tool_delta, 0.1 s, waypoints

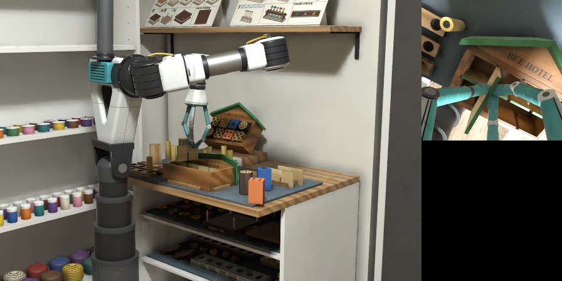R -63 394 2113, -7 100 -6, 71 1 -70, 1, tips 0 -9 198, 5 4 198, -3 4 199. Base. Camera 1370, 0 18 98, 100 0 0

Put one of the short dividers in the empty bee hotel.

R500499507499501499532t500524490i474484486m528482484 B500500500
